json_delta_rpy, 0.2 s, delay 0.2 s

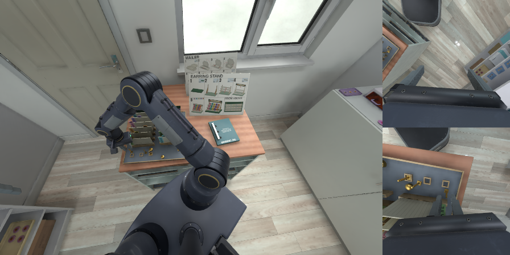R 510 -22 73, 0 0 -100, 44 90 0, 23. L 471 359 300, 0 0 -100, 0 100 0, 110. Base. Head -46 56. Camera 23 -50 756, 39 -40 -83, -72 -69 0

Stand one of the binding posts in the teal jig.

{"right": {"position": {"x": 0.7, "y": -0.5, "z": -6.0}}}
